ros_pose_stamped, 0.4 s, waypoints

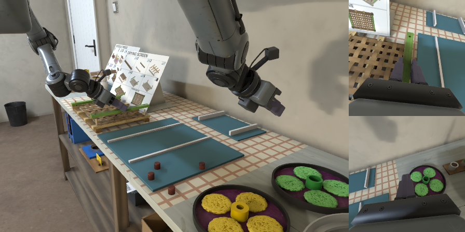R 599 -395 210, 82 -7 -57, -8 -100 0, 0. L 394 213 85, 77 5 -63, 7 -100 0, 23. Base. Camera 50 -813 418, 48 81 -33, 86 -50 0
right_pose: {position: {x: 0.5993, y: -0.3951, z: 0.2100}, orientation: {x: 0.886, y: -0.036, z: 0.462, w: 0.019}}
right_gripper: {position: 0.0000}
left_pose: {position: {x: 0.3941, y: 0.2133, z: 0.0851}, orientation: {x: -0.902, y: -0.030, z: -0.430, w: 0.013}}
left_gripper: {position: 0.0227}
base: {forward: 0.0000, left: 0.0000, turn_left: 0.000}

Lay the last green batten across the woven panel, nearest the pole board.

right_pose: {position: {x: 0.5993, y: -0.3950, z: 0.2100}, orientation: {x: 0.886, y: -0.036, z: 0.462, w: 0.019}}
left_pose: {position: {x: 0.3950, y: 0.2131, z: 0.0773}, orientation: {x: -0.902, y: -0.031, z: -0.430, w: 0.013}}
left_gripper: {position: 0.0000}
base: {forward: 0.0000, left: -0.0001, turn_left: 0.000}
